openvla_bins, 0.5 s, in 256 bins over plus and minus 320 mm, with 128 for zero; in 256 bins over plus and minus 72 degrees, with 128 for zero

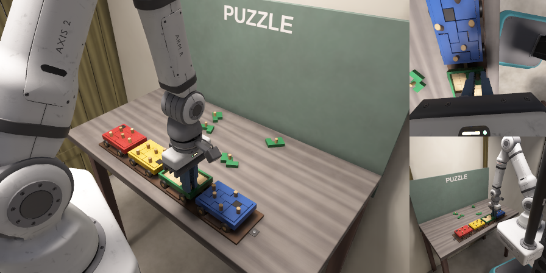R -36 117 749, 3 81 58, -69 44 -58, 12. Base. Camera 589, -3 -81 -58

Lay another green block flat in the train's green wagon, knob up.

128 127 127 128 128 128 37 128 128 128
